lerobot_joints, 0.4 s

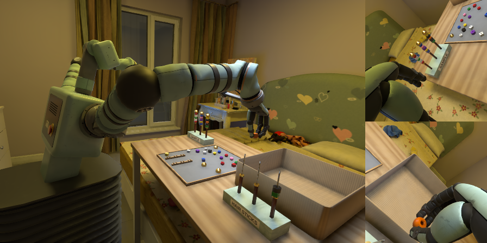R joints 81 129 -64 96 131 -68 25, 437 -578 1037, 0 1 -100, 97 -23 0, 12, tips 14 26 104, 18 52 105, 3 50 105. L joints -15 135 46 95 154 -63 6, 530 240 1078, 0 0 -100, -77 64 0, 81, tips 13 10 103, 18 -89 104, 3 -90 105. Torso joints 138. Base. Camera -140 -858 1209, 66 71 -23, 74 -67 5
{"right_j1.pos": 80.9, "right_j2.pos": 129.3, "right_j3.pos": -64.2, "right_j4.pos": 96.4, "right_j5.pos": 130.5, "right_j6.pos": -68.2, "right_j7.pos": 25.4, "right_grip.pos": 15, "right_thumb_x.pos": 14.0, "right_thumb_y.pos": 26.0, "right_thumb_z.pos": 104.2, "right_index_x.pos": 18.1, "right_index_y.pos": 51.7, "right_index_z.pos": 105.5, "right_middle_x.pos": 3.4, "right_middle_y.pos": 49.8, "right_middle_z.pos": 105.2, "left_j1.pos": -15.4, "left_j2.pos": 135.4, "left_j3.pos": 45.7, "left_j4.pos": 95.3, "left_j5.pos": 153.7, "left_j6.pos": -62.9, "left_j7.pos": 5.8, "left_grip.pos": 100, "left_thumb_x.pos": 12.8, "left_thumb_y.pos": 10.3, "left_thumb_z.pos": 103.3, "left_index_x.pos": 17.8, "left_index_y.pos": -89.0, "left_index_z.pos": 104.3, "left_middle_x.pos": 3.4, "left_middle_y.pos": -89.5, "left_middle_z.pos": 105.2, "t1.pos": 138.5, "forward.pos": 0.0, "left.pos": 0.0, "turn_left.pos": 0.0}

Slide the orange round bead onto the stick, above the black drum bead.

{"right_j1.pos": 85.1, "right_j2.pos": 129.4, "right_j3.pos": -77.1, "right_j4.pos": 80.6, "right_j5.pos": 140.6, "right_j6.pos": -67.5, "right_j7.pos": 2.9, "right_grip.pos": 0, "right_thumb_x.pos": 14.9, "right_thumb_y.pos": 35.9, "right_thumb_z.pos": 101.3, "right_index_x.pos": 17.8, "right_index_y.pos": 44.8, "right_index_z.pos": 103.3, "right_middle_x.pos": 3.7, "right_middle_y.pos": 46.1, "right_middle_z.pos": 103.6, "left_j1.pos": -15.6, "left_j2.pos": 135.5, "left_j3.pos": 45.7, "left_j4.pos": 95.3, "left_j5.pos": 153.6, "left_j6.pos": -62.8, "left_j7.pos": 5.7, "left_grip.pos": 100, "left_thumb_x.pos": 12.8, "left_thumb_y.pos": 10.3, "left_thumb_z.pos": 103.3, "left_index_x.pos": 17.8, "left_index_y.pos": -89.0, "left_index_z.pos": 104.3, "left_middle_x.pos": 3.4, "left_middle_y.pos": -89.5, "left_middle_z.pos": 105.2, "t1.pos": 138.9, "forward.pos": 0.1, "left.pos": 0.0, "turn_left.pos": 0.0}
